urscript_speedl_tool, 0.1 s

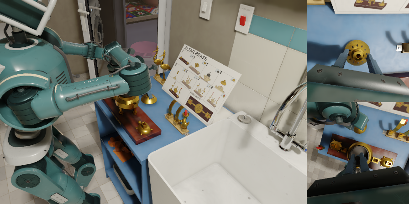R -117 578 951, 18 92 34, 89 0 -46, 13. L -11 734 1091, 30 95 10, 30 0 -95, 55. Base. Camera 786, 1 59 81, 100 -2 0

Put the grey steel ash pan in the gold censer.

speedl(in_tool([-0.027, -0.005, 0.069, 0.00, 0.00, 0.00]), a=5) # right
rq_move(255) # right
speedl(in_tool([0.000, 0.000, 0.000, 0.00, 0.00, 0.00]), a=5) # left
rq_move(128) # left
set_base([0.000, 0.000, 0.00])
